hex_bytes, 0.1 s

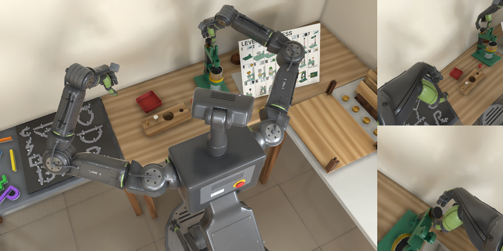R 66 1021 1164, -1 100 1, -45 -1 90, 43, tips 15 18 124, 24 75 125, 6 76 125, -10 40 66, -22 40 58. L -294 897 775, 25 97 5, 15 1 -99, 35, tips 16 -21 125, 21 -72 125, 5 -72 125, -13 -72 122, -27 -75 109. Base. Camera 1309, -2 83 56, 100 3 0

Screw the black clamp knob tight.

8037FE80A7F97F65C48CE800800800800800800800800800800800800800800800800800800800800800A02800800800800800800800800800800800800800800800800800800
